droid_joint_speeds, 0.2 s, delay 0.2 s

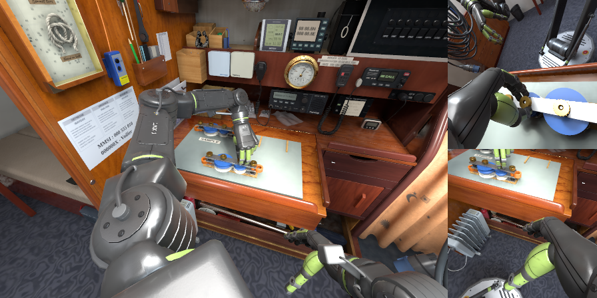R joints 24 -6 -44 120 -146 101 -144, 282 141 63, -42 30 -86, 73 67 -12, 96, tips 15 -12 123, 21 106 124, 4 106 125, -13 107 122, -28 104 102. L joints 105 76 -118 70 133 -93 -113, 381 484 69, 1 0 -100, 23 97 0, 17, tips 16 -31 124, 24 -63 125, 6 -63 124, -10 -43 56, -22 -42 51. Torso joints 346. Base. Head 59 38. Camera 65 78 527, 40 67 -62, 86 -51 0

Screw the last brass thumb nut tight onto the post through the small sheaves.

[0.00, 0.00, 0.00, 0.00, 0.00, 0.00, 0.00, 0.00, 0.000, 0.000, 0.000, 0.000, 0.000, 0.000, 0.000, 0.000, 0.000, 0.000, 0.000, 0.000, 0.000, 0.000, 0.000, 0.09, 0.73, 0.22, 0.78, -0.28, 1.07, 1.81, 0.74, 0.000, 0.028, 0.003, 0.001, -0.023, 0.002, 0.000, -0.023, 0.000, 0.000, 0.000, 0.000, 0.000, 0.000, 0.000, 0.000, 0.000, 0.000, 0.00, 0.00, 0.00]
